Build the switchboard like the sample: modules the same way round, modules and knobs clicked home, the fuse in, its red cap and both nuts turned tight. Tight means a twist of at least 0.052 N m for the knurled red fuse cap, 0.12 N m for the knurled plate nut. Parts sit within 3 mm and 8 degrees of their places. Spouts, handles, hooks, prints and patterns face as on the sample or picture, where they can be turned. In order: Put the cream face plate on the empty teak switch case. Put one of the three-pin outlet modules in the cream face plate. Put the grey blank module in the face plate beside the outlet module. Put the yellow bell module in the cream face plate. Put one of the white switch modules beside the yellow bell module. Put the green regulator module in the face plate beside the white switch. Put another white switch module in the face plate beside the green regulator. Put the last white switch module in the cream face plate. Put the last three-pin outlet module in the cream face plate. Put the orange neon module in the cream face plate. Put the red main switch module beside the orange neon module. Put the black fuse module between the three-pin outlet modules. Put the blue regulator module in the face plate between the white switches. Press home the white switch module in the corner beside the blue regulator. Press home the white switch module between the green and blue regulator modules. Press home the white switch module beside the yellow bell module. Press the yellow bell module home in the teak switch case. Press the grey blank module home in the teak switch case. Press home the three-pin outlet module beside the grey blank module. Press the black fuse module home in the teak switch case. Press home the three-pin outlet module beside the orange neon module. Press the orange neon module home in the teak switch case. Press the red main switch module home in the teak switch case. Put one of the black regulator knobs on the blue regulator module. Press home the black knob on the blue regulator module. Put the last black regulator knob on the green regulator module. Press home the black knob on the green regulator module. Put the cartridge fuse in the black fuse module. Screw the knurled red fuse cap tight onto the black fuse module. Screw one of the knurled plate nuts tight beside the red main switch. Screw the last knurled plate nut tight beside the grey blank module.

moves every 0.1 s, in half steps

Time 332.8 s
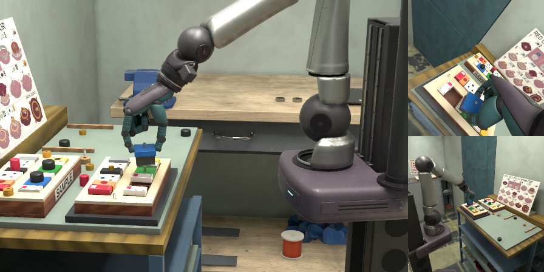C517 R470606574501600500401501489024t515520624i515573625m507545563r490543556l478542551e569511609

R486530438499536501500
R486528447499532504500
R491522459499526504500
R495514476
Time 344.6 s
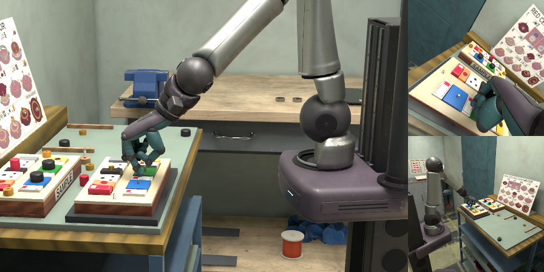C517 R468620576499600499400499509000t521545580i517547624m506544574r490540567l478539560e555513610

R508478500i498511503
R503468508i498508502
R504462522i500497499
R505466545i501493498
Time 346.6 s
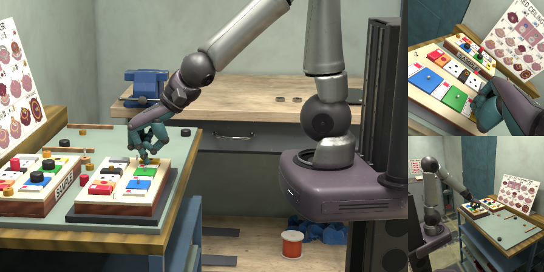C517 R468620595498600499400498508000t521544580i518541622m506544574r490540567l478539560e562512611

hold
hold
R513506501i498510504
R515488498i498512504
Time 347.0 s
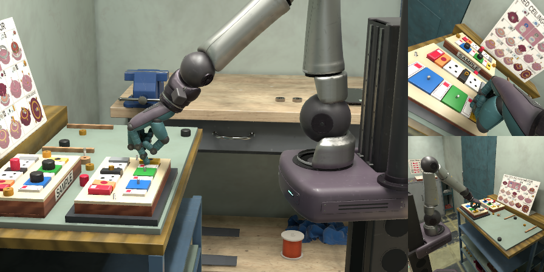C517 R469620595499600499400499509000t521544580i518544623m506544574r490540567l478539560e562512611

R514478502i498512504
R508470510i498511503
R504474525i500502500
R506484538i501496499
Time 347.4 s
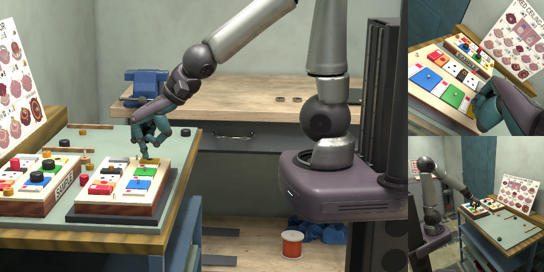C517 R470616597500600500400500508000t522545580i517551625m506544574r490540567l478539560e567512609

R505498537
R503508524i500499500
R502518513
R499522507
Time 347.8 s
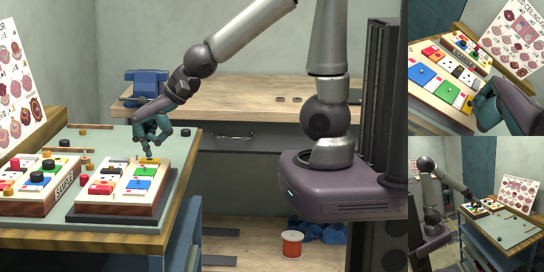C517 R470618601500600500400500508000t522545580i517548625m506544574r490540567l478539560e568511609

R500524506
R502526504
R503530503i500501500
R506532503
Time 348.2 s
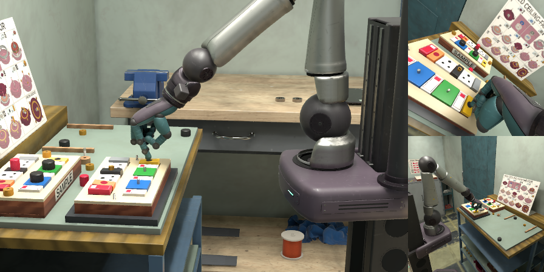C517 R469619602498600499400498508000t521545580i518544623m506544574r490540567l478539560e565511610

R507532504501500496500i500502501
R506526505
R510526504i499505502
R510526504
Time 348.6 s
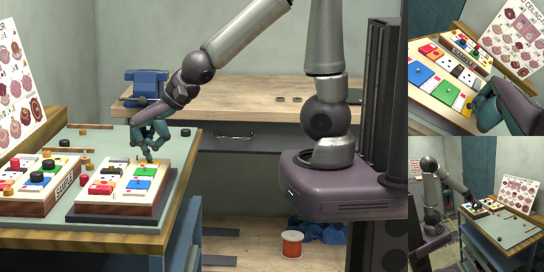C517 R469620602498600499400498509000t521543580i519540622m506544574r490540567l478539560e563512611

Ri498511504
Ri498512504
Ri498513504
Ri497514504
R510516504i497515505
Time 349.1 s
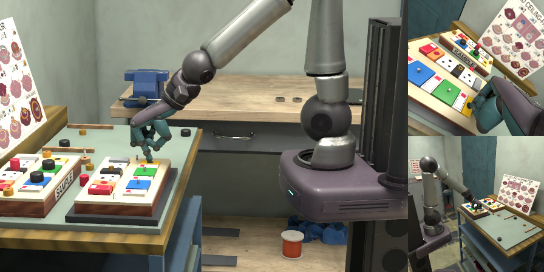C517 R469620601498600499400498508000t521543581i518542622m506544574r490540567l478539560e563512611

R513496501i497515505
R506484500i497515505
R496478502i497514504
R473474503
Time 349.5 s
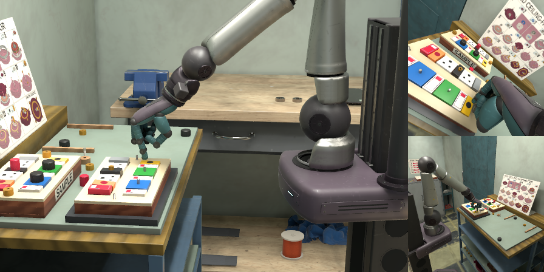C517 R469618601500600500400500509000t521544580i516556627m506544574r490540567l478539560e566512610

R452476505i501496499e468502520
R434484508i501492498e445506531
R425494508i501492498
R431504508i501495499
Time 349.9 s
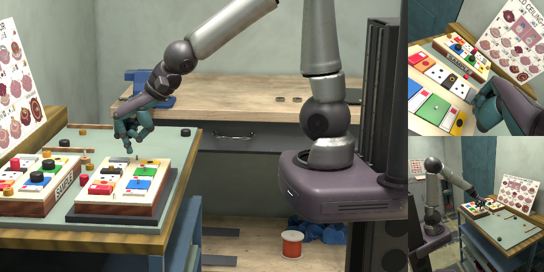C517 R458616602500600500400500508000t521545580i517550625m506544574r490540567l478539560e559513614

R449510505
R471514506
R486518504
R494522503
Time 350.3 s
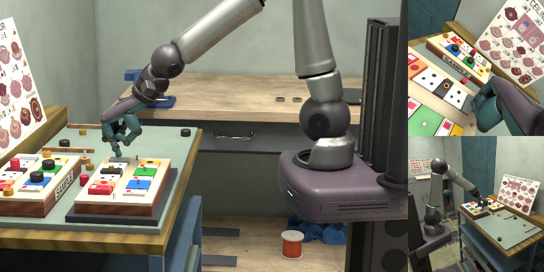C517 R452618603500600500400500508000t522545580i518547624m506544574r490540567l478539560e551514617

R499526504
R502530504i500499500
R504532504
R506534503i499503501
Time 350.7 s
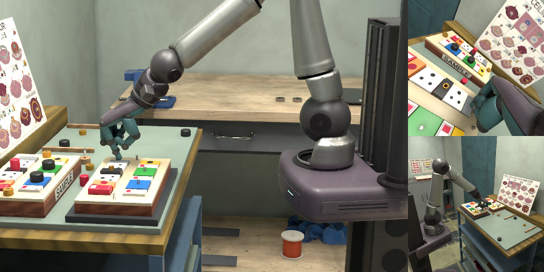C517 R451620603499600500400499508000t521544580i518542622m506544574r490540567l478539560e548515617

R507528504
R507530504i499505502
Ri499506502
Ri499507503
Ri498509503
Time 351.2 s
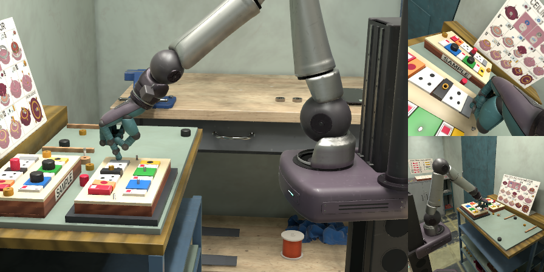C517 R451620603498600499400498508000t521543581i518541622m506544574r490540567l478539560e548515617

Ri498510503
Ri498511504
R511526502i497513505
R514508499i497514505
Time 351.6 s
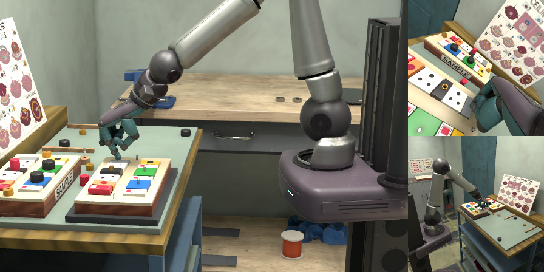C517 R451620603498600499400498508000t521544580i518541622m506544574r490540567l478539560e548515617

R515488495i497515505
R511478485i497515504
R501470472i497514503
R498472455i500501500
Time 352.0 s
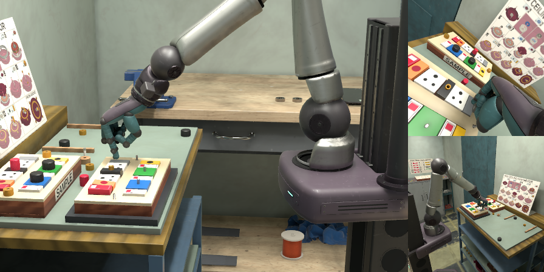C517 R452618601500600500400500509000t521545580i516553626m506544574r490540567l478539560e551514616

R499482448i501496499
R499498459i501495499
R500510476
R500520492
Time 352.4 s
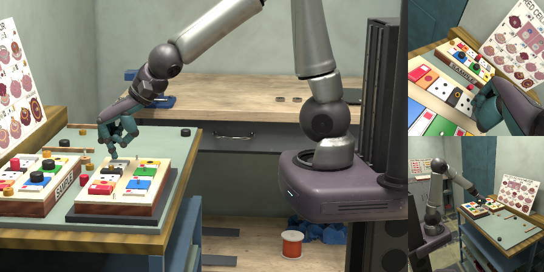C517 R452616593500600500400500508000t521545580i517548625m506544574r490540567l478539560e550514614

R500526500
R500528503
R500528503
R502528504i499500500
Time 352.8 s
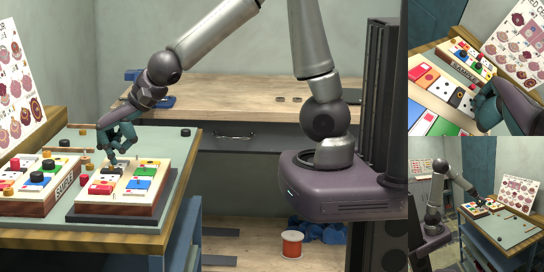C517 R451620593499600500400499508000t521545580i518546624m506544574r490540567l478539560e547515613

R504532504i500501500
R507536504i499503501
R507536504
R510536504
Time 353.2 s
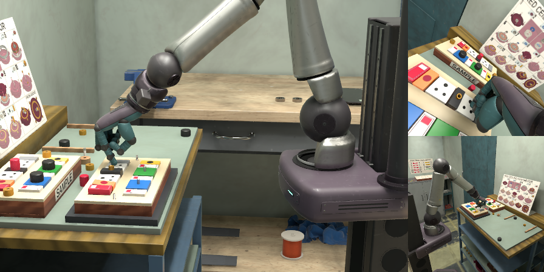C517 R450620594498600499400498508000t521545580i518542622m506544574r490540567l478539560e546515613

hold
Ri499508503
Ri498509503
Ri498510504
Ri498511504
R513522501
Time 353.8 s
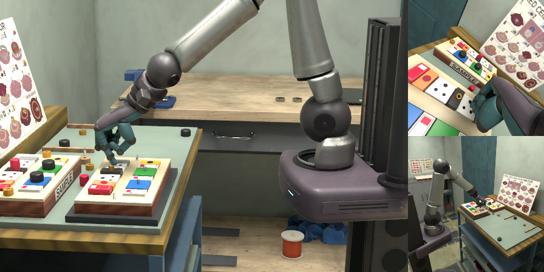C517 R450620594498600499400498508000t521545580i518542622m506544574r490540567l478539560e546515613

R515500498i498512504
R514486494i498513504
R508478485i498513503
R499470472i498510502e507496501
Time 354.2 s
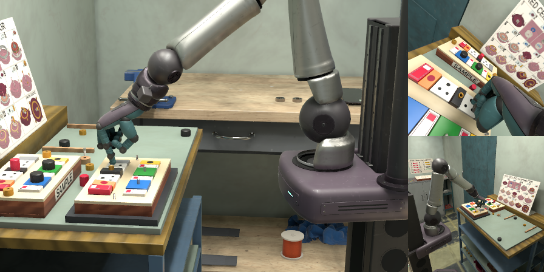C517 R452618592500600500400500508000t521545580i516552626m506544574r490540567l478539560e548515613

R495466455i500499500e501498499
R493470451i501496499e496500496
R495484455i501495499
R497498470
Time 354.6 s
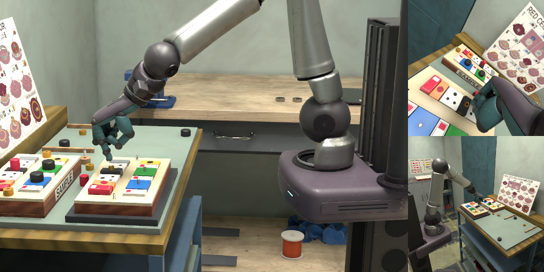C517 R450614584500600500400500508000t521545580i517549625m506544574r490540567l478539560e548515613

R499508486
R500514497
R500520503
R500526503
